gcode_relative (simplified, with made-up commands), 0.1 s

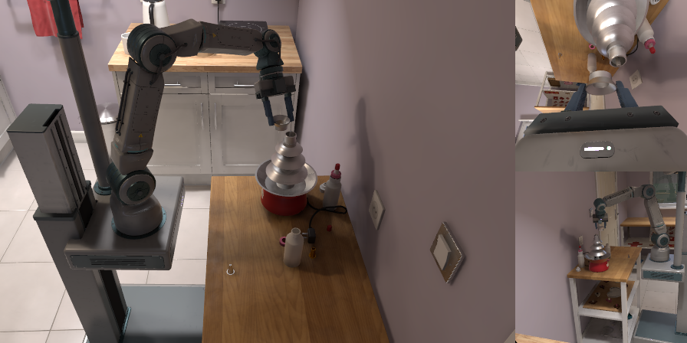R 490 142 347, 22 -54 -81, 92 39 0, 55. Base. Camera 383 -883 975, 3 78 -63, 100 -1 4

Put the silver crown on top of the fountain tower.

G91 G1 X5.1 Y1.9 Z-7.9 A0.0 B0.0 C0.0 S44.6
